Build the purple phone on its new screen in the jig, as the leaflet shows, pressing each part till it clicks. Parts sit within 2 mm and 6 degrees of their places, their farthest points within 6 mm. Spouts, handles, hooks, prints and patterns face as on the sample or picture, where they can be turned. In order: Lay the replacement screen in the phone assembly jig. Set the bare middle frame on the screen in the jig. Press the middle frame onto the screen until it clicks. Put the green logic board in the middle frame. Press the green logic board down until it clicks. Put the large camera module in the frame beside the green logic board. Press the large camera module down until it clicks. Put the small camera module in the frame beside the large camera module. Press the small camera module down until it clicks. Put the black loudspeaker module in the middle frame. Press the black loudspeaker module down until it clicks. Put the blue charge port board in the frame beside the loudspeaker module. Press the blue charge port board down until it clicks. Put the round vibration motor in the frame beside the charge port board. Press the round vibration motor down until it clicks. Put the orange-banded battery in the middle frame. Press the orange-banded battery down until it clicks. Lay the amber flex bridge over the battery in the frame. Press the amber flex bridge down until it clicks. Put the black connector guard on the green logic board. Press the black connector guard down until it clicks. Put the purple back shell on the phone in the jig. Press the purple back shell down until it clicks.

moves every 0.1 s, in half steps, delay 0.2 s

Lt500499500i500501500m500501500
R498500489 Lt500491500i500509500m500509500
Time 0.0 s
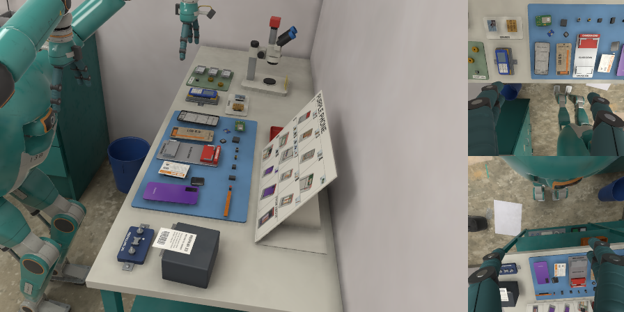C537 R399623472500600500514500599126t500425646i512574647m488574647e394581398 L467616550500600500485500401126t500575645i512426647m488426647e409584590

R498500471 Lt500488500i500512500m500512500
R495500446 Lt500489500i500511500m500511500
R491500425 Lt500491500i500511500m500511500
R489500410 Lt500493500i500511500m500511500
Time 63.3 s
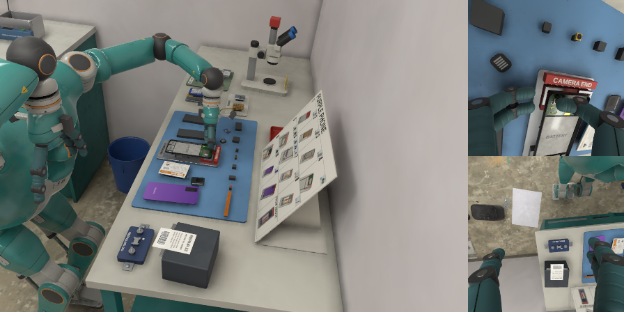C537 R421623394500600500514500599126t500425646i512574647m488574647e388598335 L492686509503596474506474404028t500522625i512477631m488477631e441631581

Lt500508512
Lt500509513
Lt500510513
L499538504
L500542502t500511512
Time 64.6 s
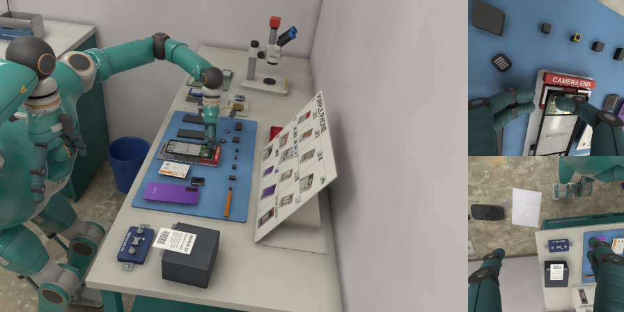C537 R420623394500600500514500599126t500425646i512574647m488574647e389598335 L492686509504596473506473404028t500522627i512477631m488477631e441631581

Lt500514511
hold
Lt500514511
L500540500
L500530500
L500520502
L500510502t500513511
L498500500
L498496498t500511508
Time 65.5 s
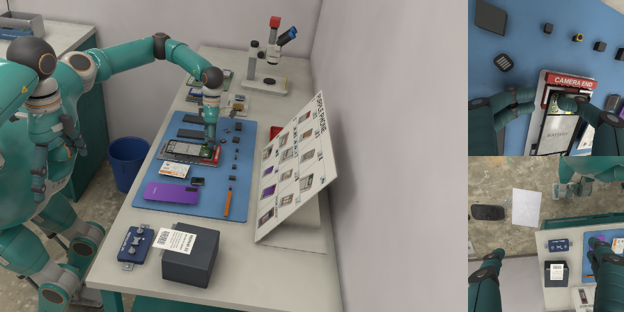C537 R421623394500600500514500599126t500425646i512574647m488574647e389598335 L492686510503596474506474404030t500524627i512477631m488477631e440630581

L499494496t500508505
Lt500496498
Lt500490494
L500500502t500490493
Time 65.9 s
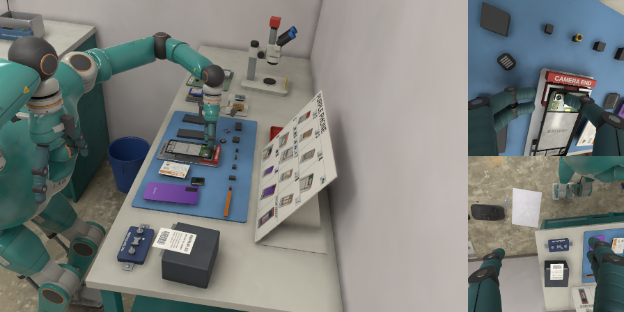C537 R421623394500600500514500599126t500425646i512574647m488574647e389598335 L492684510502597475506475403041t500535637i512477631m488477631e441630581

Lt500493495
hold
hold
L500486498508500502500t500494500i500505500m500505500
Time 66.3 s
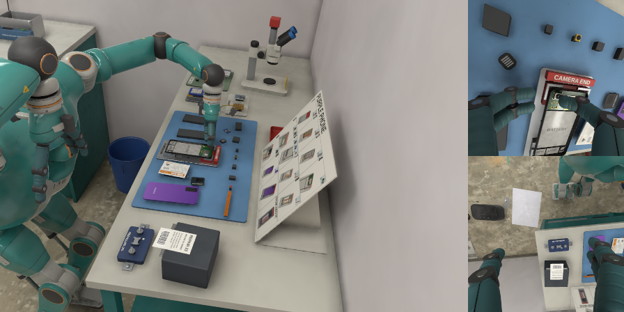C537 R421623394500600500514500599126t500425646i512574647m488574647e389598335 L491683510502597476507476403031t500526630i512477631m488477631e441629581

L499474494516498501500t500491500
L496478481524498503500t500497500i500505500m500505500
L493490472530498502500t500498500i500505500m500505500
L496506477528496502500t500499500m500504500
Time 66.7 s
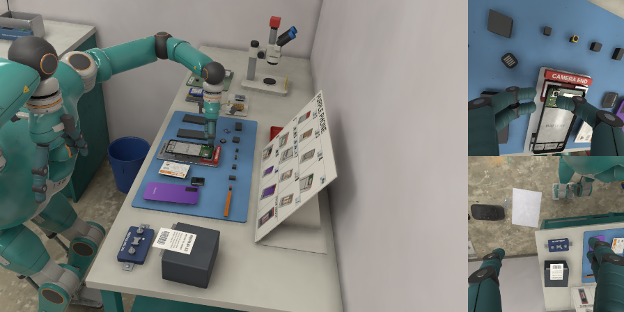C537 R421623394500600500514500599126t500425646i512574647m488574647e389598335 L491680510501598481507481402023t500520630i512480631m488480631e443628578

L497518485522496502500t500498500
L499514494t500501499m500501499
L500504498504500501500t500498498i500503499m500502499
Lt500500499i500501500m500501500
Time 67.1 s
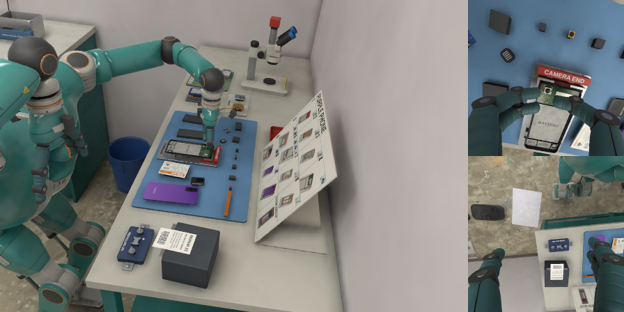C537 R421623394500600500514500599126t500425646i512574647m488574647e389598335 L490681506500600501510501400016t500518630i512485631m488485631e451629569

Lt500497499i500502499m500502500
L500502500i500502499m500502500
Lt500499501i500499500m500499500
hold
Lt500500501
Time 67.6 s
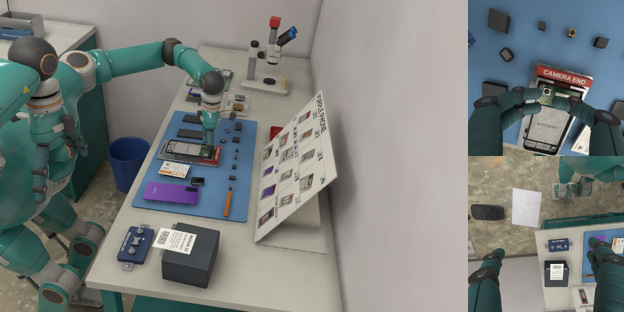C537 R421623394500600500514500599126t500425646i512574647m488574647e389598335 L490682505499600503510503401012t500516628i512487630m488487630e452629568

L502498500
L509486498
L522474494500502500500
L552478486
L579492481500504500500
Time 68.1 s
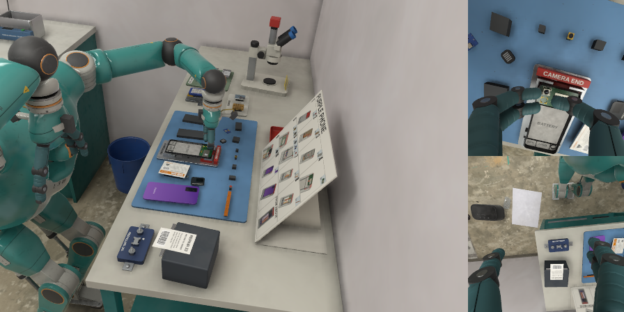C537 R421623394500600500514500599126t500425646i512574647m488574647e389598335 L492680505500600503510503401014t500516629i512486630m488485630e452629567

L586508478
L577518483500504498500e527504444
L547526489
L519528496
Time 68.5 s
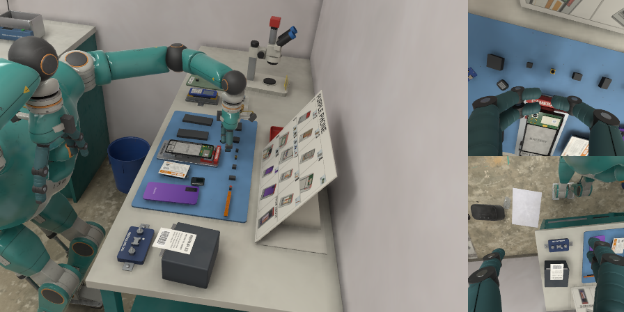C537 R421623394500600500514500599126t500425646i512574647m488574647e389598335 L508679501499600502507503400014t500516629i512486630m488485630e458629557

L502520500
L500506500
hold
hold
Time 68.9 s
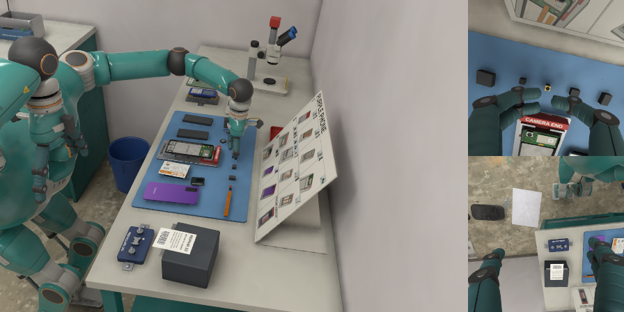C537 R421623394500600500514500599126t500425646i512574647m488574647e388598335 L512683500500600503506503400014t500516629i512486630m488485630e460631552

hold
L502510500500502500500
L504520499
L502522498500502500500
L500516498
L500508500
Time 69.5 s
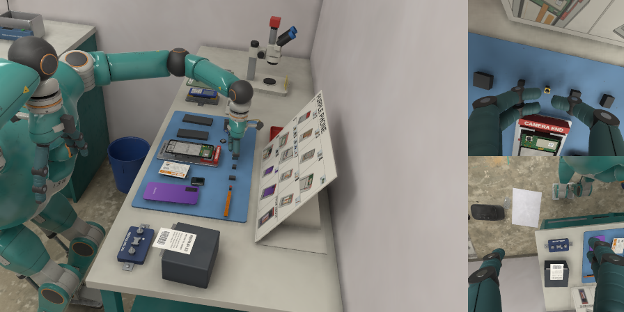C537 R421623394500600500514500599126t500425646i512574647m488574647e388598335 L512685500500600503506503400014t500516629i512486630m488485630e460632552

hold
hold
hold
Lt500495500i500505500m500504500
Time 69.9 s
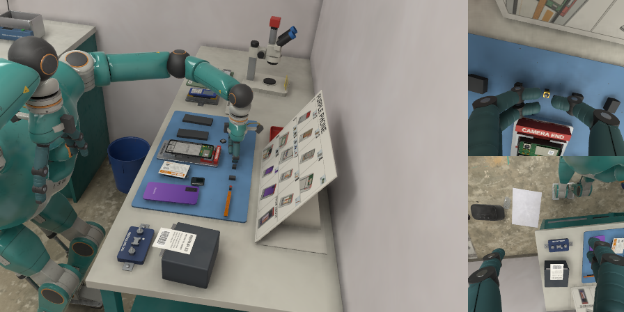C537 R421623394500600500514500599126t500425646i512574647m488574647e388598335 L512687500500600503505503400014t500516629i512486630m488485630e460633552

hold
Lt500495500m500504500
Lt500496500i500505500m500505500
Lt500497500i500505500
Lt500501500i500500501m500505500
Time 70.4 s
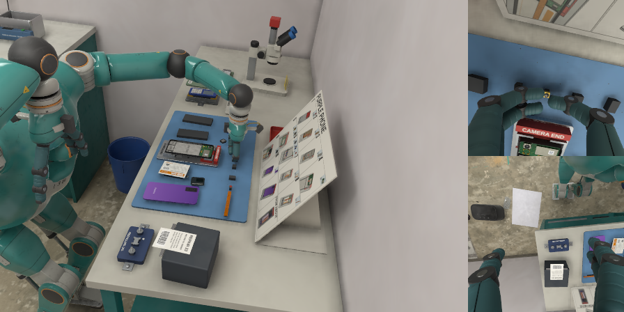C537 R421623394500600500514500599126t500425646i512574647m488574647e388598335 L512687500500600503505503400005t500511629i512490630m488489630e460633552

Li500500499m500505500
Lt500499499i500502499m500500499
Lt500496498i500504498m500501499
hold
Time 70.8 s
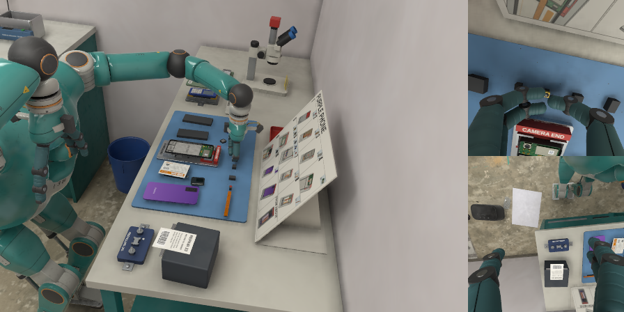C537 R421623394500600500514500599126t500425646i512574647m488574647e388598335 L512687500500600503505503400002t500511630i512491631m488494630e460633552

hold
hold
L500500500
L500494500
